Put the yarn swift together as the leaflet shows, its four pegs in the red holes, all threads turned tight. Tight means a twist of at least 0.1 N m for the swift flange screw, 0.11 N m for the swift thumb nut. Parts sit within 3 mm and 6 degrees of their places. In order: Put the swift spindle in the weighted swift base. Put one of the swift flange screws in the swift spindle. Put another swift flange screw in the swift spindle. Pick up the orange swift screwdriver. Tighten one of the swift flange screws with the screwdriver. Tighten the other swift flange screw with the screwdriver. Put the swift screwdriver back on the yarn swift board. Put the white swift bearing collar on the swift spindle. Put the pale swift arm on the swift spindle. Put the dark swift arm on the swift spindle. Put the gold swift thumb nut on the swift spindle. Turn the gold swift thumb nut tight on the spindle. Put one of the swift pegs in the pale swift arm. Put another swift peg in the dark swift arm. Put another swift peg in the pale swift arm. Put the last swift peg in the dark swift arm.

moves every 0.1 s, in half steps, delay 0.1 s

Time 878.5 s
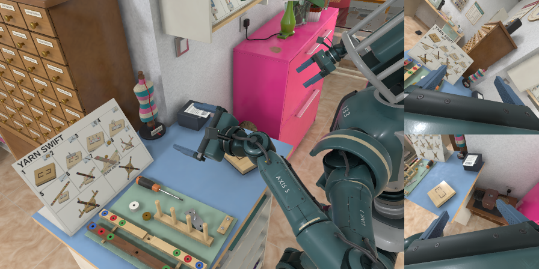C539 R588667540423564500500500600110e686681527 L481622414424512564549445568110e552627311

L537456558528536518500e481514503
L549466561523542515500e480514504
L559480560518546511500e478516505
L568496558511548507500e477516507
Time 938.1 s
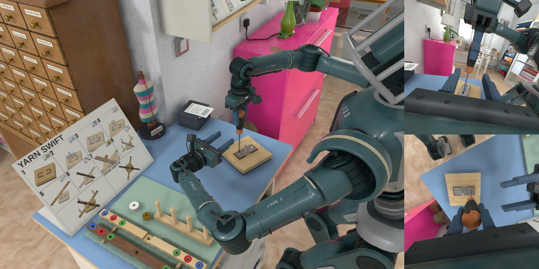C539 R521674479499600501442500419033e585633517 L509679465571498570570500429050e506669362

R500498500
hold
R500502500
R502510499
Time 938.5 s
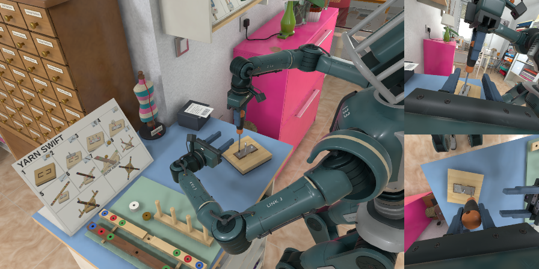C539 R521674479499600501445500416033e585633517 L509679465571498570570500429050e506669362

R502516499500508500500
R500512500500544500500
R497504500500586500500
R497504500500606500500
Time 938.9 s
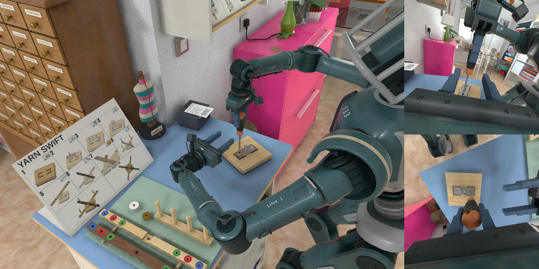C539 R521676479499600501422500437033e585634517 L509679465571498570570500429050e506669362

R497504500500612500500
R498504501500612500500e497506497
R497504503499612498500
R497504503499612498500
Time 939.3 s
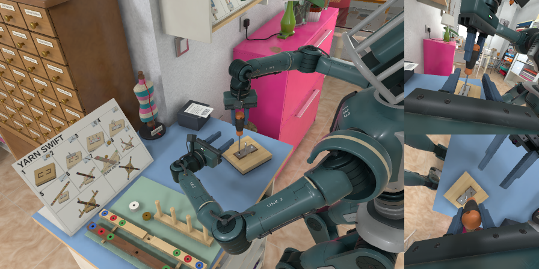C539 R520676480501600501401500514033e584634516 L509679465571498570570500429050e506669362

R498504501500610500500
R500504500500612500500
R500504503499612498500
R500504503499612498500
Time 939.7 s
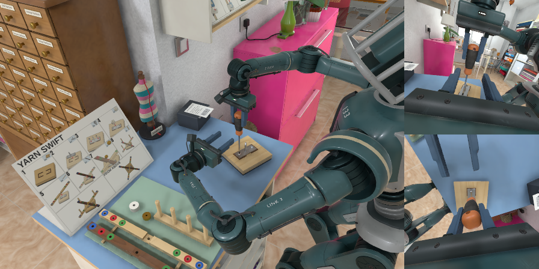C539 R520676480501600500434501575033e584634516 L509679465571498570570500429050e506669362

R501504502499612498500
R501504502500612500500
R503504500499612498500
R503504500499612498500e501508504
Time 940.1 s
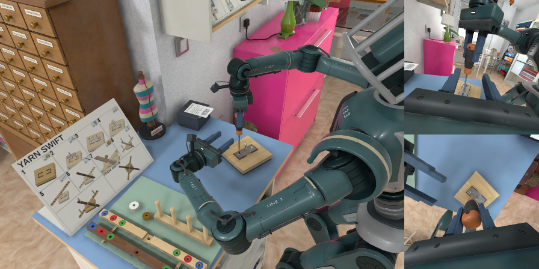C539 R520676481501600499510501600033e585634516 L509679465571498570570500429050e506669362

R502504499499612498500
R502504499499610498500
R502504499500610500500
R503504497498612501500
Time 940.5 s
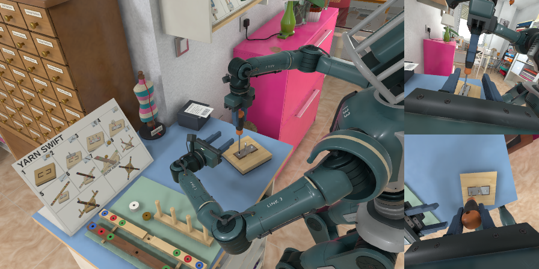C539 R521676481501600498585500553033e585634517 L509679465571498570570500429050e506669362

R503504497498612501500
R502504499498612501500
R500504497497614500500
R500504497497612500500
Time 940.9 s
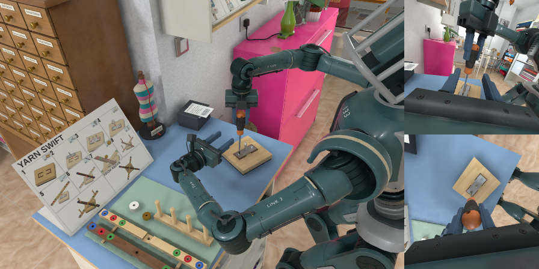C539 R521676481499600498599501484033e586634518 L509679465571498570570500429050e506669362

R500504497500604500500
R500496497500566500500
R499488498500518500500
R498486501498460501500
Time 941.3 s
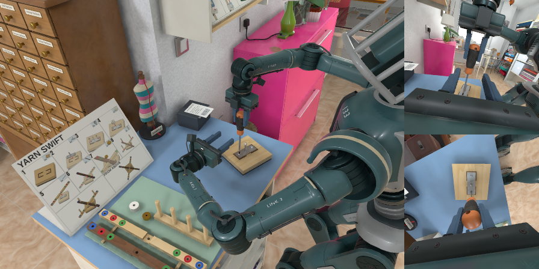C539 R521675480499600499574500433033e586632518 L509679465571498570570500429050e506669362

R498492501498416501500
R498498501500394500500
R498500501501390502500
R497500503501390502500
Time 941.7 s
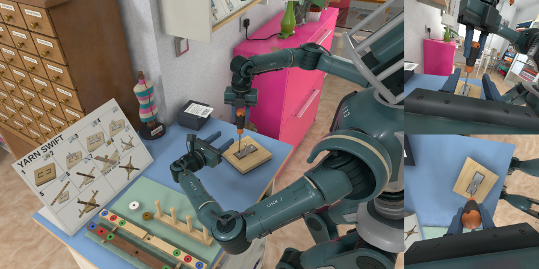C539 R521674480499600498600501496033e586632518 L509679465571498570570500429050e506669362

R497500503500388500500
R497500500500390500500
R499500498500390500500
R497500500500390500500
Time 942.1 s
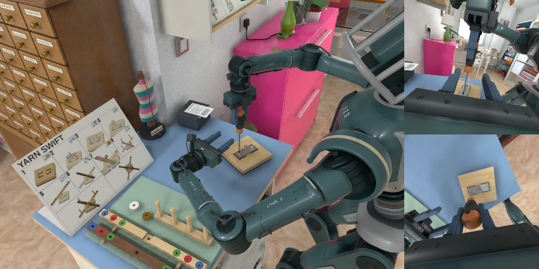C539 R521674481501600498571501570033e585633517 L509679465571498570570500429050e506669362

R497500500498388501500
R497500497498388501500
R499500498501390502500
R500500497501390502500
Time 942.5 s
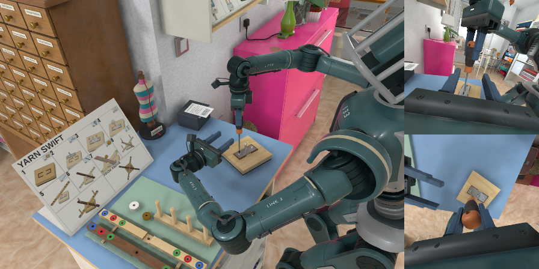C539 R520675480502600499497501600033e585633516 L509679465571498570570500429050e506669362

R500498497500390500500
R500498497500388500500
R499500498500388500500
R500500497500388500500
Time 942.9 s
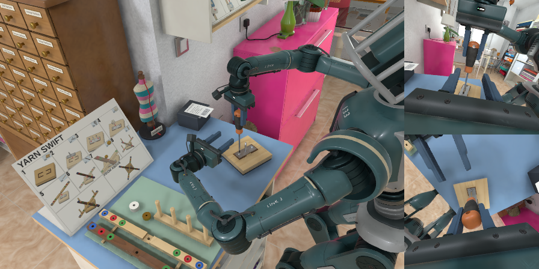C539 R520674480501600500425501566033e584633515 L509679465571498570570500429050e506669362

R500500497500390500500
R503500497500390500500
R503500497500388500500
R502500499500390500500
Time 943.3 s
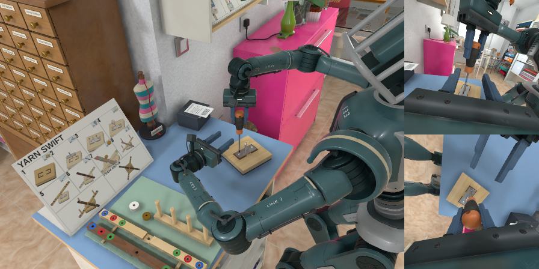C539 R520675479501600502400501501033e584633515 L509679465571498570570500429050e506669362

R503498500500390500500
R503498500500388500500
R503500500500396500500
R501500502499434498500
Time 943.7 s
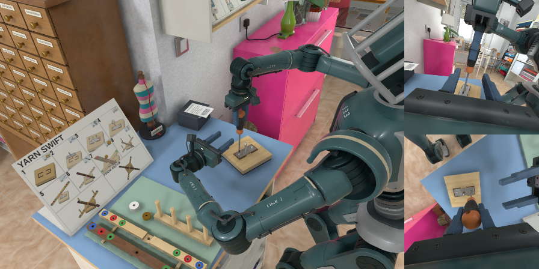C539 R521674479499600501430500428033e585633516 L509679465571498570570500429050e506669362

hold
R500500500500496500500
hold
hold
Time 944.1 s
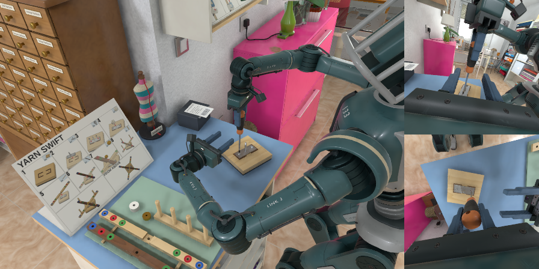C539 R521675479499600501446500416033e585633517 L509679465571498570570500429050e506669362

R500508500
R500514500500508500500
R500512500500546500500
R497504500500586500500
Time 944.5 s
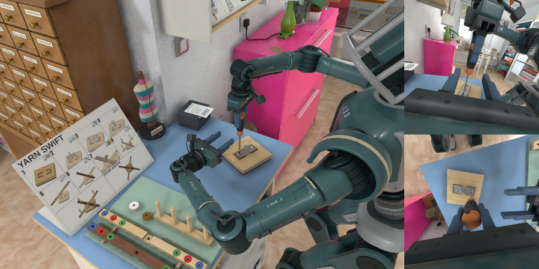C539 R521676479499600501435500424033e585634517 L509679465571498570570500429050e506669362

R497504500500606500500e496510495
R497504500500612500500
R498504501500612500500
R497504503500612500500
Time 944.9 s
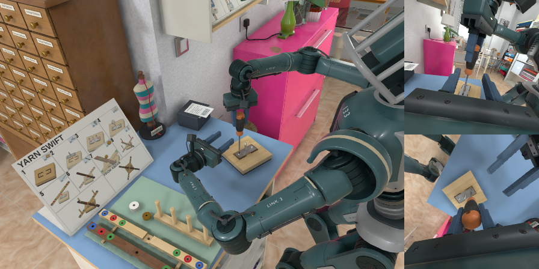C539 R520676479500600501400500493033e584635516 L509679465571498570570500429050e506669362

R497504503499612498500
R498504501499610498500
R498504501500610500500
R501504502500610500500
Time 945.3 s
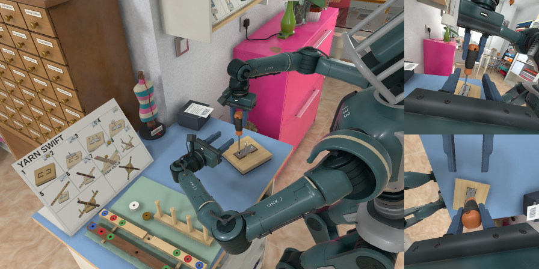C539 R520676480501600500427501568033e584635516 L509679465571498570570500429050e506669362

R501504502500612500500
R501504502499612498500
R501504502499610498500
R501504502499610498500
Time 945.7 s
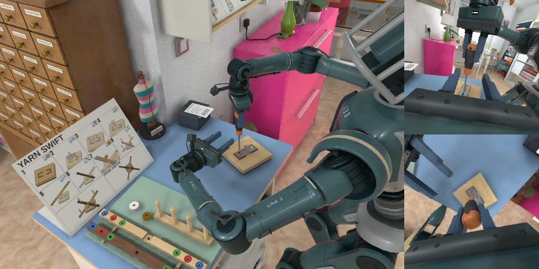C539 R520676480501600499490501599033e584635516 L509679465571498570570500429050e506669362

R503504500499610498500
R503504500499612498500
R503504500500612500500
R502504499500610500500
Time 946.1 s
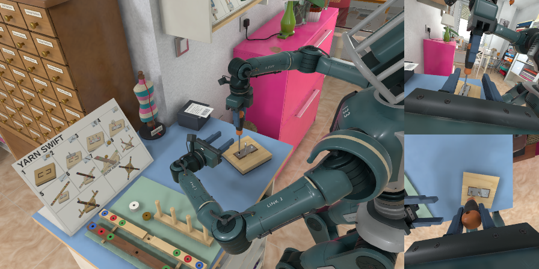C539 R521676481501600498573501569033e585635517 L509679465571498570570500429050e506669362

R502504499500610500500
R502504499500612500500
R503504497498612501500e502508506
R502504499498612501500
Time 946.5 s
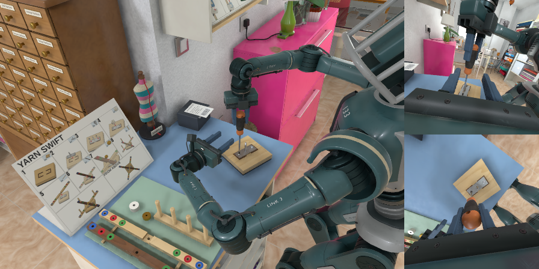C539 R521676481499600498600501495033e586635518 L509679465571498570570500429050e506669362

R500504497498612501500
R500502497500604500500
R500494497500566500500
R500486500498516501500
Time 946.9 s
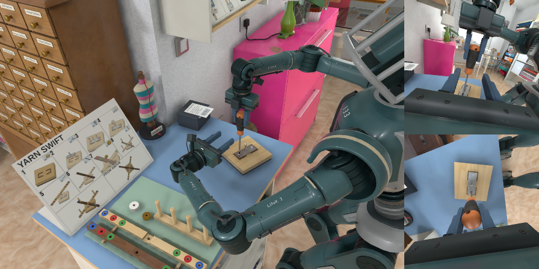C539 R521676480499600499574500432033e586634518 L509679465571498570570500429050e506669362

R498486501498458501500
R500494503500414500500
R498498501500394500500
R498500501500388500500
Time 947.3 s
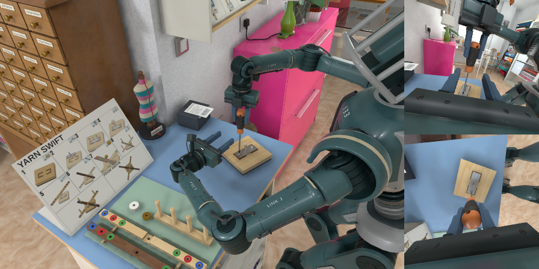C539 R521675480499600498594500467033e586634518 L509679465571498570570500429050e506669362

R496500501501390502500
R496500501501390502500
R497498500500390500500
R497498500500390500500
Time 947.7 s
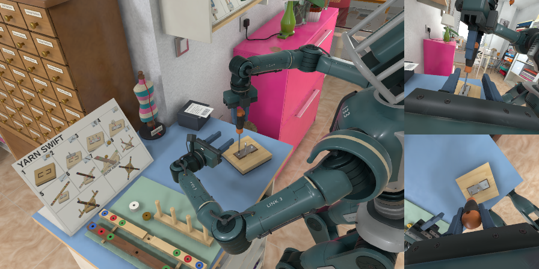C539 R521675481501600498584501555033e585634517 L509679465571498570570500429050e506669362

R497500500498390501500
R499500498498388501500
R499500498500388500500
R499500498501390502500
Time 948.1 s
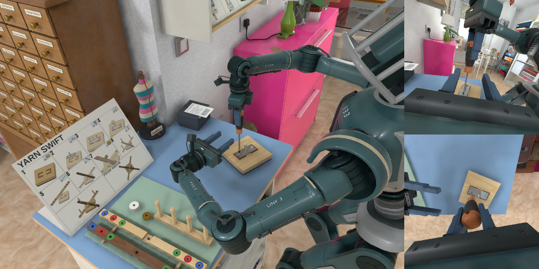C539 R520675480502600498518501598033e585634516 L509679465571498570570500429050e506669362

R499500498501390502500
R499498498500388500500
R500498497500388500500
R500500497500388500500
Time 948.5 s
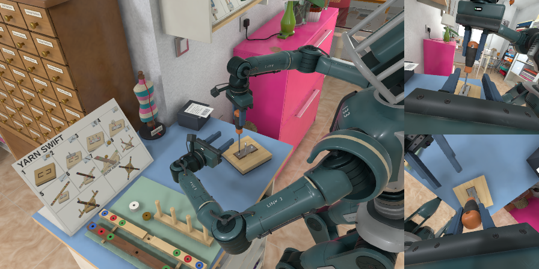C539 R520674480502600500449501586033e584634516 L509679465571498570570500429050e506669362

R500500497500390500500
R502500496500388500500
R502500496500388500500
R502500499500390500500
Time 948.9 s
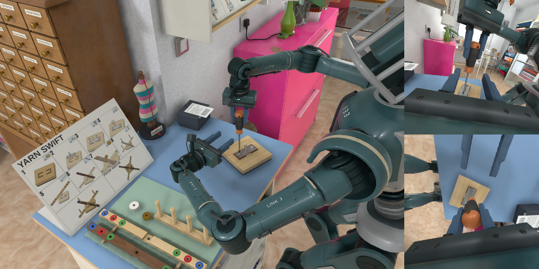C539 R520675479501600501401500511033e584634515 L509679465571498570570500429050e506669362

R503500500500390500500
R503500500500388500500
R503498500499388498500
R503498500499396498500
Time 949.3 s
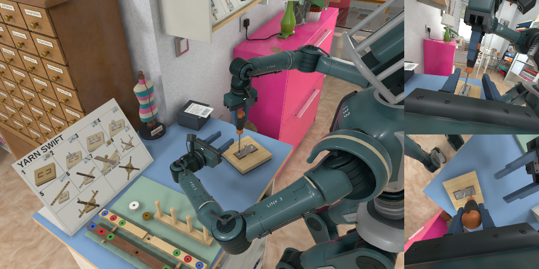C539 R521675479499600501424500435033e585634516 L509679465571498570570500429050e506669362

R503500500500436500500
R500500500500476500500
R500500500500496500500
hold
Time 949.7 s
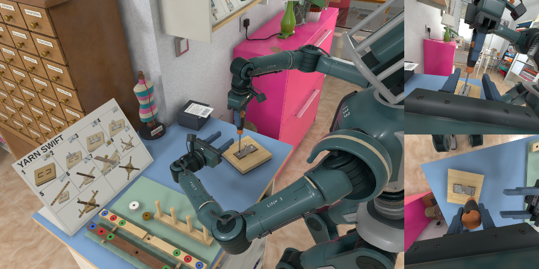C539 R521675479499600501446500416033e585634517 L509679465571498570570500429050e506669362

hold
R498508501
R498516501500508500500
R498514501500544500500
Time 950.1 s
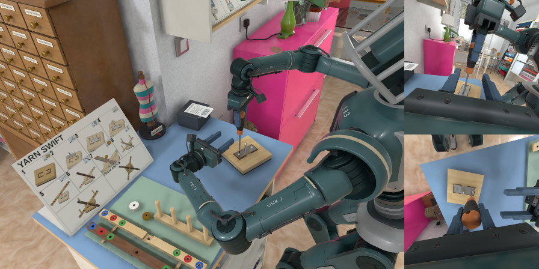C539 R521676479499600501444500417033e585635517 L509679465571498570570500429050e506669362

R498506501500586500500
R497504500500606500500e496508495
R497504500500610500500
R497504500500612500500
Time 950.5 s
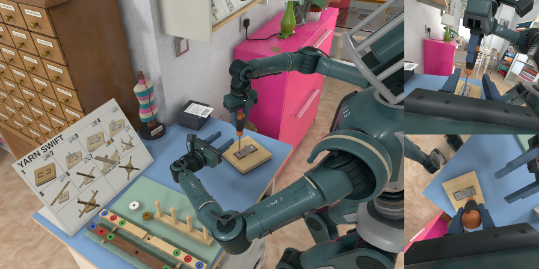C539 R520677479500600501404500472033e584635516 L509679465571498570570500429050e506669362

R498504501500612500500
R498504501500612500500
R498504501500612500500
R498504501500612500500
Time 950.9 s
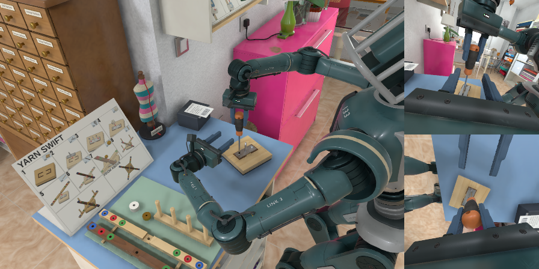C539 R520677480501600501415501552033e584635516 L509679465571498570570500429050e506669362

R500504503500610500500
R500504503500610500500
R500504503500612500500
R501504502500610500500
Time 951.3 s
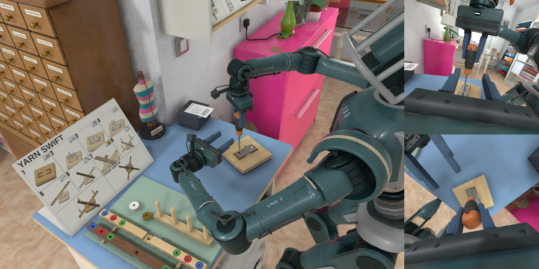C539 R520677480502600500469501595033e584635516 L509679465571498570570500429050e506669362

R501504502500612500500
R501504502500612500500e501510504
R501504502500610500500
R503504500500612500500
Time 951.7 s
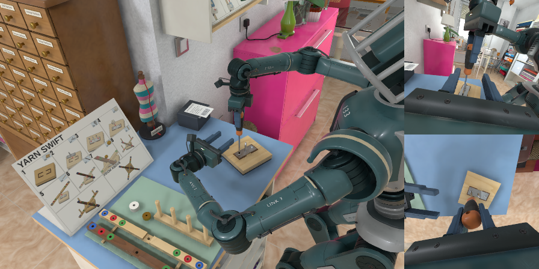C539 R520677481501600499548501588033e585636517 L509679465571498570570500429050e506669362

R503504500498612501500
R502504499500612500500
R502504499500610500500
R502504499500612500500
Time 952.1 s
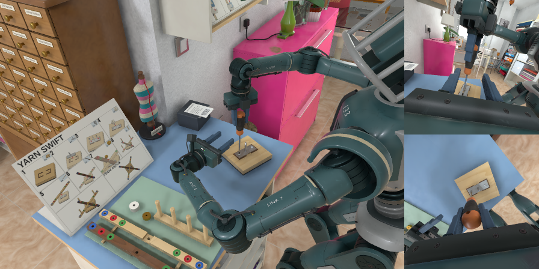C539 R521677481500600498597500525033e586636518 L509679465571498570570500429050e506668362

R502504499500612500500
R500504497500610500500
R500502497500602500500
R500494500500566500500
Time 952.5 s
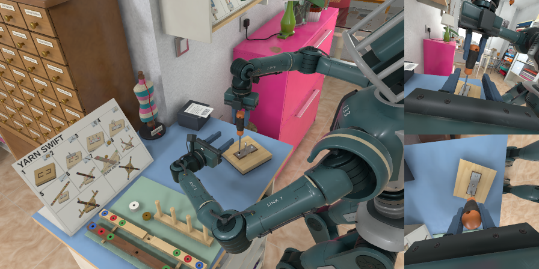C539 R521677480499600499580500440033e586636518 L509679465571498570570500429050e506668362

R500486500500518500500
R498486501498460501500
R500494500498414501500
R500500503501394502500
